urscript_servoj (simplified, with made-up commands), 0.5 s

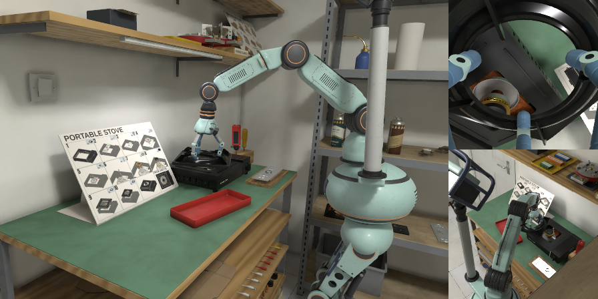R joints -30 43 75 -4 56 6, 538 305 153, 5 1 -100, 90 43 5, 100, tips 0 -58 146, 50 29 148, -50 30 148. Torso joints 314. Base. Camera -98 1321 443, 46 -86 -22, -88 -48 4
servoj([-0.5187, 0.7428, 1.3003, -0.0646, 0.9743, 0.1106])
rq_move(75)
set_thumb([0.000, -0.058, 0.146])
set_index([0.050, 0.029, 0.148])
set_middle([-0.050, 0.030, 0.148])
set_torso([0.314])
set_base([0.000, 0.000, 0.0000])

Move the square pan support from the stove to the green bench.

servoj([-0.5200, 0.7427, 1.2993, -0.0655, 0.9758, 0.1124])
rq_move(0)
set_thumb([0.000, -0.093, 0.137])
set_index([0.092, 0.055, 0.128])
set_middle([-0.092, 0.055, 0.129])
set_base([0.000, 0.004, 0.0000])
